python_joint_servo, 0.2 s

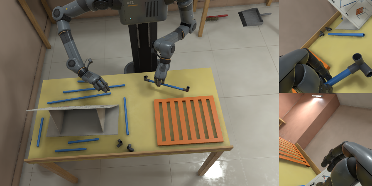R joints -18 69 -13 110 -17 26 69, 499 -262 934, 46 46 -76, 54 53 65, 35, tips 17 21 124, 26 73 125, 6 72 124, -13 40 67. L joints -7 18 -41 130 -5 -71 23, 436 49 849, 10 -6 -99, -92 37 -11, 7, tips 15 -31 124, 24 -54 126, 6 -55 124, -14 -42 56. Torso joints 653. Base. Camera 1200 -51 2051, -51 -1 -86, 8 99 -6
right.servo_j([-0.315, 1.206, -0.219, 1.920, -0.293, 0.450, 1.208])
right.gripper.move(0.035)
right.move_thumb(0.017, 0.021, 0.124)
right.move_index(0.026, 0.073, 0.125)
right.move_middle(0.006, 0.072, 0.124)
right.move_ring(-0.013, 0.040, 0.067)
left.servo_j([-0.125, 0.320, -0.708, 2.260, -0.092, -1.238, 0.393])
left.gripper.move(0.007)
left.move_thumb(0.015, -0.031, 0.124)
left.move_index(0.024, -0.054, 0.126)
left.move_middle(0.006, -0.055, 0.124)
left.move_ring(-0.014, -0.042, 0.056)
torso.move(0.653)
base.move(0.000, 0.000, 0.000)

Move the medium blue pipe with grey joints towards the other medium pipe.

right.servo_j([-0.314, 1.205, -0.220, 1.919, -0.293, 0.450, 1.208])
right.move_middle(0.006, 0.072, 0.125)
left.servo_j([-0.127, 0.374, -0.716, 2.277, 0.002, -1.109, 0.306])
left.gripper.move(0.000)
left.move_thumb(0.019, -0.055, 0.116)
left.move_index(0.023, -0.041, 0.121)
left.move_middle(0.006, -0.047, 0.120)
left.move_ring(-0.013, -0.042, 0.056)
